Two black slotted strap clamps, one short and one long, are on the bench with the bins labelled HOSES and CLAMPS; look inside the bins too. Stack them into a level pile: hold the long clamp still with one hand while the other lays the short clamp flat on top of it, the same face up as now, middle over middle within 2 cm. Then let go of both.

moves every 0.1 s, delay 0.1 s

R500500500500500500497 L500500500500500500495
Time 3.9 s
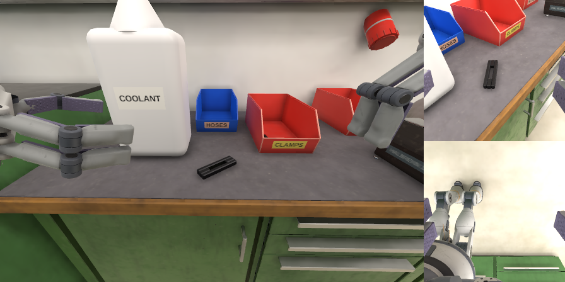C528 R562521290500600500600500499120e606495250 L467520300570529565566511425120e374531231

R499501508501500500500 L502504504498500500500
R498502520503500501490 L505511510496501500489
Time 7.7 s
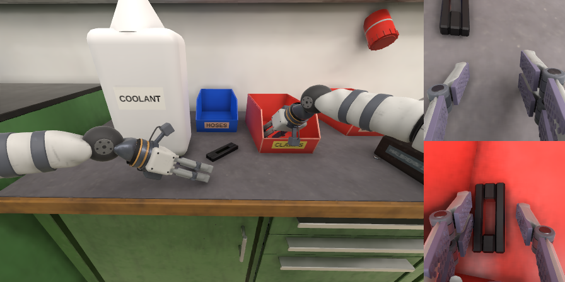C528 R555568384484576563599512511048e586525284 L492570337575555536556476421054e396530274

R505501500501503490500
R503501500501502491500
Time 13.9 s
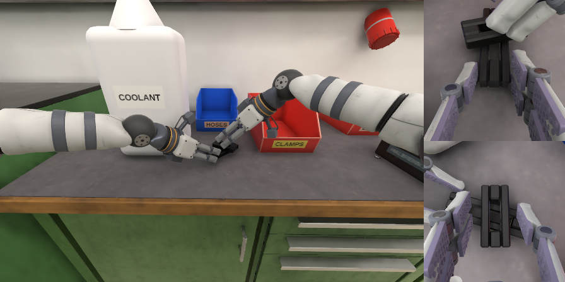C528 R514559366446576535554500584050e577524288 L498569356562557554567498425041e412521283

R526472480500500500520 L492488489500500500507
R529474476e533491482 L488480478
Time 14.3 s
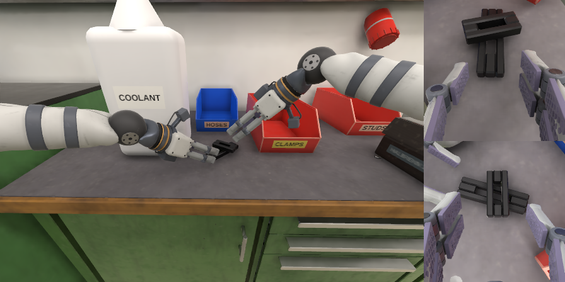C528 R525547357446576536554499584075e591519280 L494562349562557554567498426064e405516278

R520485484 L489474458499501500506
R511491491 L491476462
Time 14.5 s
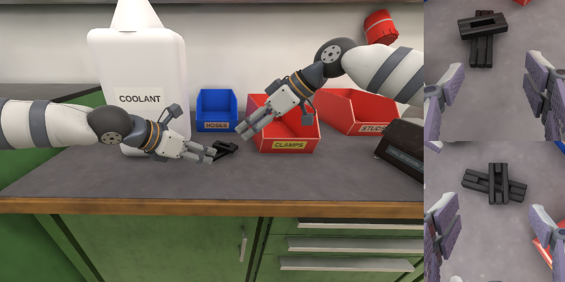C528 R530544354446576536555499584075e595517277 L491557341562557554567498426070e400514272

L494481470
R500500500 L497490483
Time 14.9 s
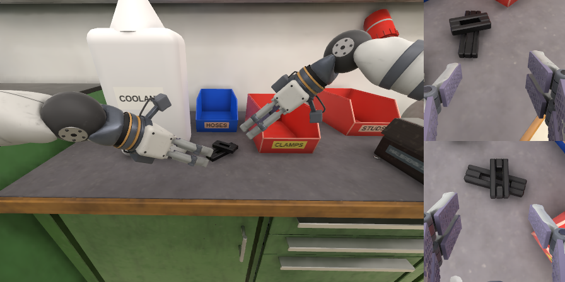C528 R531543353446576535554499584075e595517277 L489552333562557554566498425070e396511267

hold
hold
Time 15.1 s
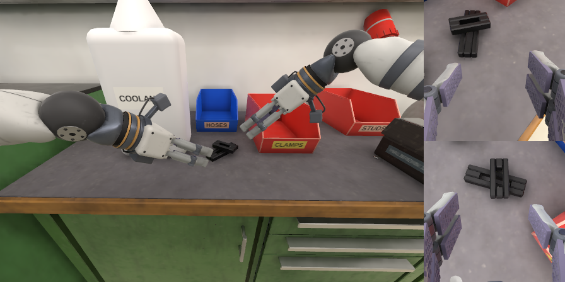C528 R531543353446576535554500584075e595517277 L489552333563557553566497425070e396511267

hold
hold
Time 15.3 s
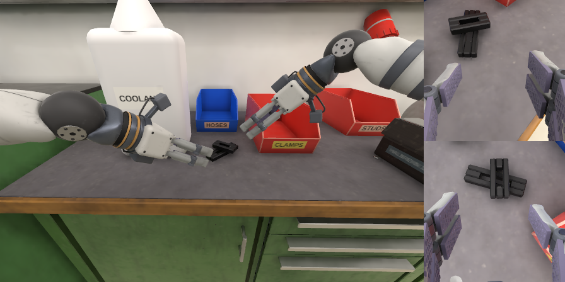C528 R531543353446576535554500584075e595517277 L489552333563557553566497425070e396511267

hold
hold
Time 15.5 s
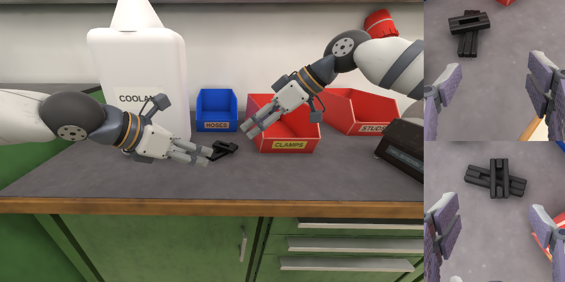C528 R531543353446576535554500584075e595517277 L489552333563557553566497425070e396511267

hold
hold
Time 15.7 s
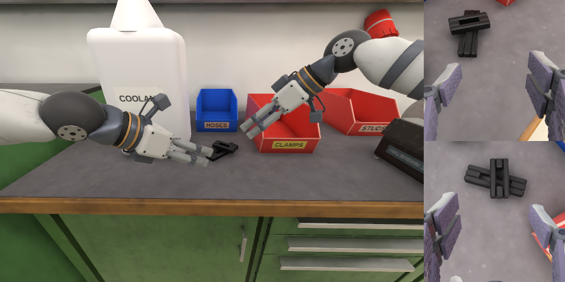C528 R531543353446576535554500584075e595517277 L489552333563557553566497425070e396511267

hold
hold
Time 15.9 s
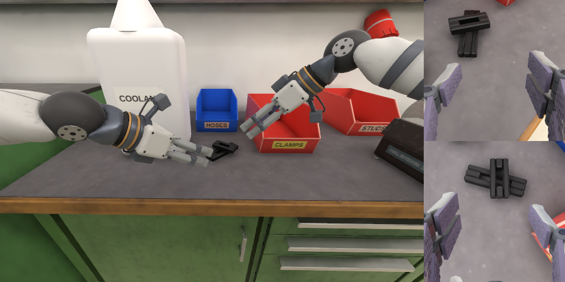C528 R531543353446576535554500584075e595517277 L489552333563557553566497425070e396511267

done
